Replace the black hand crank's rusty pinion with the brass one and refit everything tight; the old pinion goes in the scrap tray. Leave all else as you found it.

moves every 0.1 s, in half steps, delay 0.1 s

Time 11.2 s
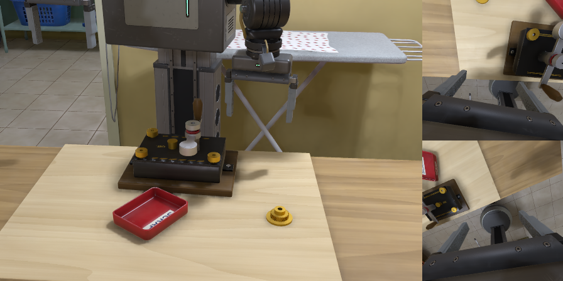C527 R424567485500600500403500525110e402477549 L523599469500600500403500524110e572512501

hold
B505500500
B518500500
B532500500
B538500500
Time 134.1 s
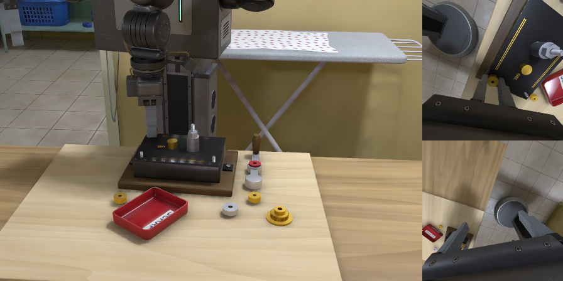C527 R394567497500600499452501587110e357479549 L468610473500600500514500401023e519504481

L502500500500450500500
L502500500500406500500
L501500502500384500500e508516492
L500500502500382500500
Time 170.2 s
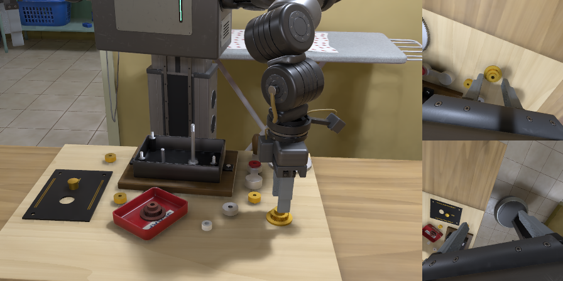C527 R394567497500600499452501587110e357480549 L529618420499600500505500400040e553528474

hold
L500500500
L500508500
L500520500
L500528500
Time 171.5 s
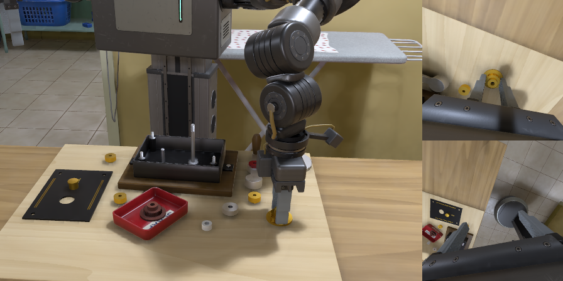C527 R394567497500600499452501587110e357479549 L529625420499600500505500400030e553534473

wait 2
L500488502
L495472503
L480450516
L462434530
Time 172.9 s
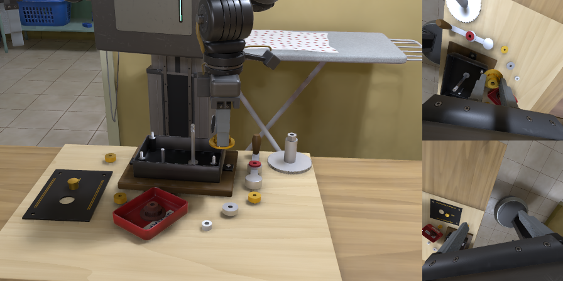C527 R394567497500600499452501587110e357479549 L502596440500600500505500400029e548511479

L415476564e454478504
L415492564e446482502
L425524556e448500494
L440552546
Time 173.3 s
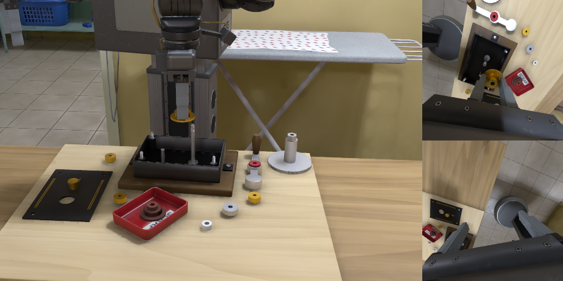C527 R394567497500600499452501587110e357480549 L483591454500600500505500400029e537505480

L463574526
L485584511
L497566503
L502540500
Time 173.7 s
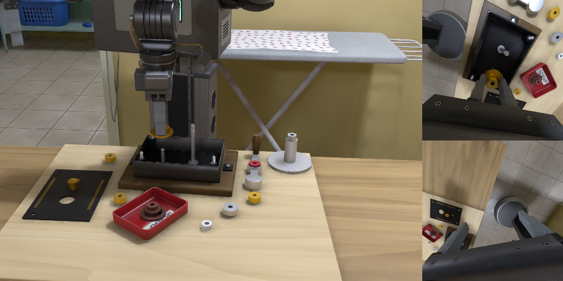C527 R394567497500600499452501587110e357480549 L474603461500600500505500400029e530513476

L500516500
L500504502
hold
hold
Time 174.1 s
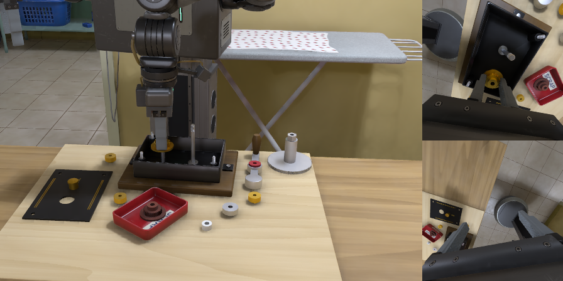C527 R394567497500600499452501587110e357480549 L474611461500600500505500400029e530517474

hold
hold
hold
hold
L500500500
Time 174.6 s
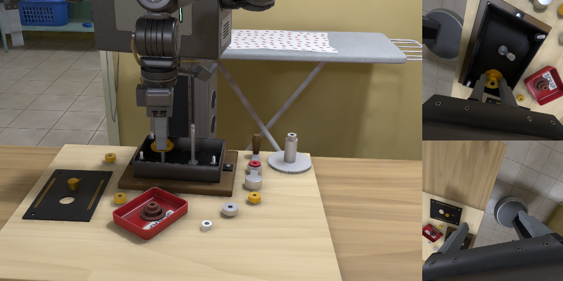C527 R394567497500600499452501587110e357480549 L474611461500600500505500400029e530517474

L500504500
L500508500
L500510500
L500510500
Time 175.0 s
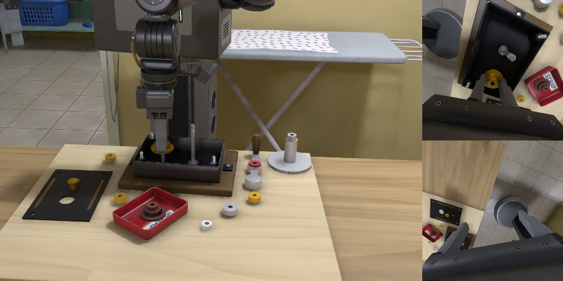C527 R394567497500600499452501587110e357480549 L474612461500600500505500400029e529518474

L500510500
L500510500
L500510500
L500510500
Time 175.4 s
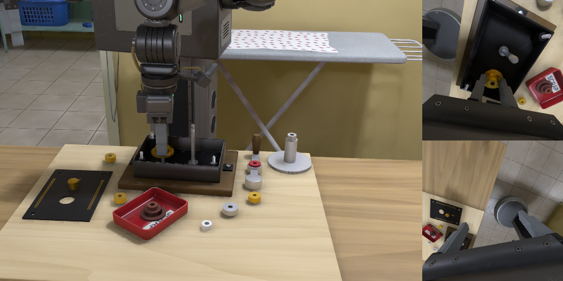C527 R394567497500600499452501587110e357480549 L474614461500600500505500400029e529519474

L500510500
L500510500
L500510500
L500510500
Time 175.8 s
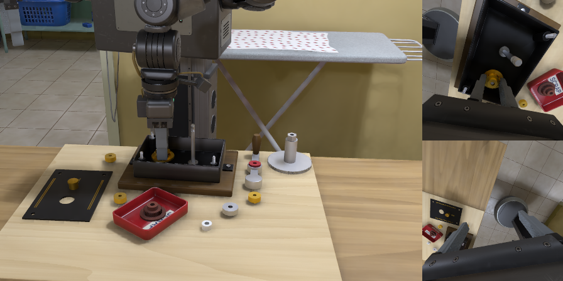C527 R394567497500600499452501587110e357480549 L474617461500600500505500400029e529521473

L500510500
L500510500
L500508500
L500504500
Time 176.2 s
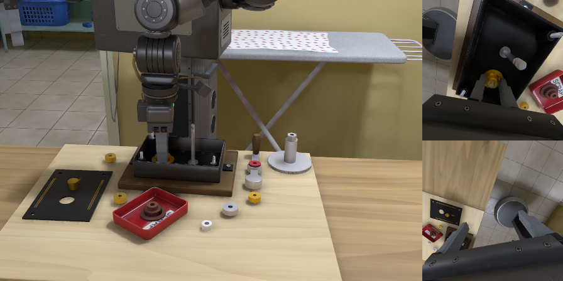C527 R394567497500600499452501587110e357480549 L474619461500600500505500400029e529522473

hold
L500500500
hold
L500502500500500500511
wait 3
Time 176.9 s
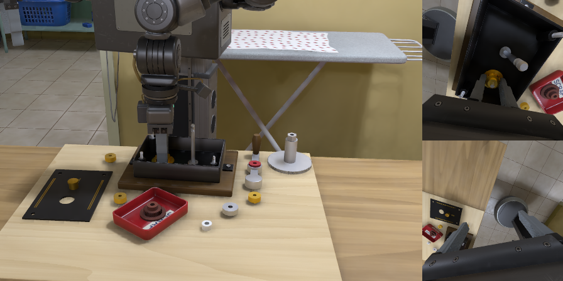C527 R394567497500600499452501587110e357480549 L474619461499600500505500400030e529523472

L500498500
L500488502
L500474502
L500454500
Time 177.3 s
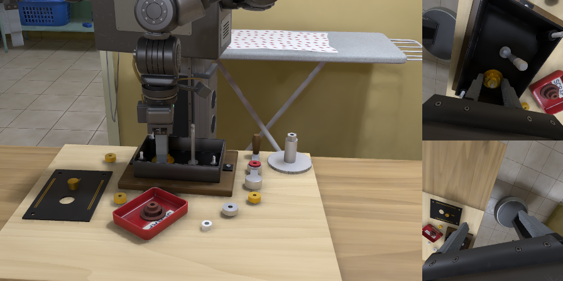C527 R394567497500600499452501587110e357480549 L474619461500600500505500400040e529522473

L500442498
L507444489
L514458475500500500486e507468512
L524476448
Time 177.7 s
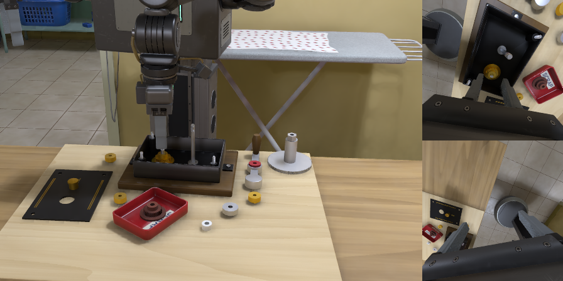C527 R394567497500600499452501587110e357480549 L475608460499600500505500400040e531516475

L534492424
L541506411
L544514410
L543520412
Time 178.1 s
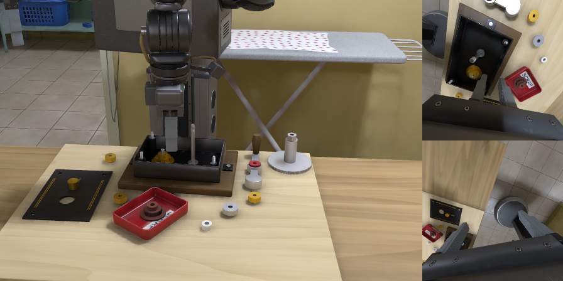C527 R394567497500600499452501587110e357479549 L482605445499600500505500400026e532515475

L542524409
L541530411e473546483
L540536415e465552484
L534542426e460560485
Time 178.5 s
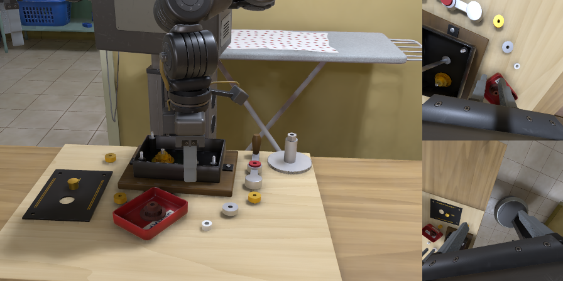C527 R394567497500600499452501587110e357479549 L491610426499600500505500400026e529522473

L526542440e460564487
L516536465
L508528483
L503514495
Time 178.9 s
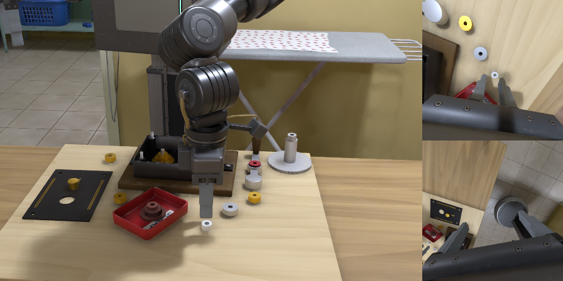C527 R394567497500600499452501587110e357479549 L497619413499600500505501400026e521534470

hold
hold
L500510500
L500518500
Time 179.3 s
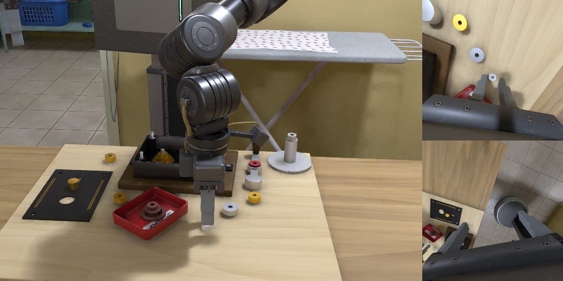C527 R394567497500600499452501587110e357479548 L498621413499600500505500400026e520535470

L500522502
L500520502
L500512502
L500504500
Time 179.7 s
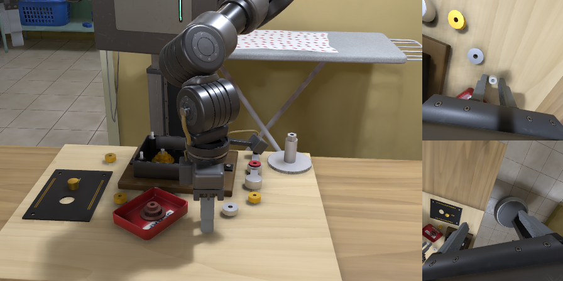C527 R394567497500600499452501587110e357479548 L497625413499600500505500400026e521538469

L500500500
L500500500500500498474
hold
L500500500500500500500
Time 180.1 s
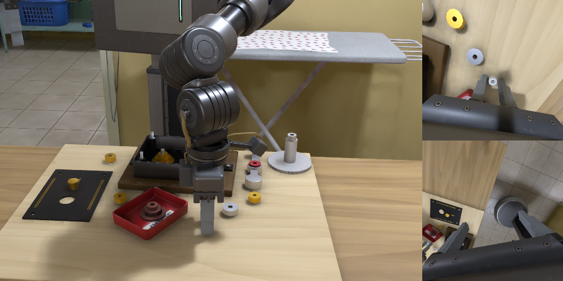C527 R394567497500600499452501587110e357479548 L497625413500600500505500400026e520538469

hold
hold
hold
hold
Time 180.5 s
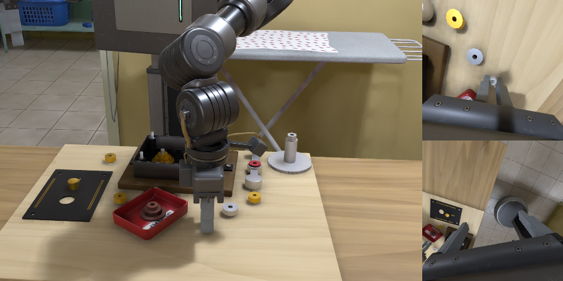C527 R394567497500600499452501587110e357479548 L497625413500600500505500400016e520538469

L500486502
L497470505
L489450522500504500500
L479438546500510500500
